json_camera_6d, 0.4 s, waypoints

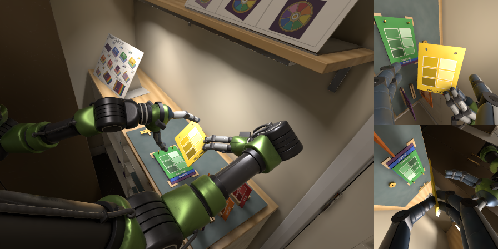R 69 68 638, -83 2 56, -53 -36 -77, 0, tips 0 -7 144, 12 7 146, -12 7 146. L -25 29 658, 53 44 73, 76 -63 -17, 126, tips 0 73 145, 12 -71 146, -12 -71 147. Camera 1527, 11 -79 -61
{"right": {"position": [0.069, 0.068, 0.638], "rotation": [-0.191, 0.932, -0.309, -0.529, -0.363, -0.767], "gripper": 0.000, "thumb": [0.000, -0.007, 0.144], "index": [0.012, 0.007, 0.146], "middle": [-0.012, 0.007, 0.146]}, "left": {"position": [-0.025, 0.029, 0.658], "rotation": [-0.386, -0.640, 0.664, 0.757, -0.632, -0.169], "gripper": 0.126, "thumb": [0.000, 0.073, 0.145], "index": [0.012, -0.071, 0.146], "middle": [-0.012, -0.071, 0.147]}}

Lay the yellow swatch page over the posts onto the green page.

{"right": {"position": [0.065, 0.067, 0.639], "rotation": [-0.198, 0.927, -0.320, -0.514, -0.376, -0.771], "gripper": 0.000, "thumb": [0.000, 0.014, 0.133], "index": [0.012, -0.011, 0.137], "middle": [-0.012, -0.011, 0.138]}, "left": {"position": [-0.022, 0.036, 0.653], "rotation": [-0.369, -0.655, 0.659, 0.713, -0.654, -0.251], "gripper": 0.126, "thumb": [0.000, 0.073, 0.145], "index": [0.012, -0.071, 0.146], "middle": [-0.012, -0.072, 0.147]}}
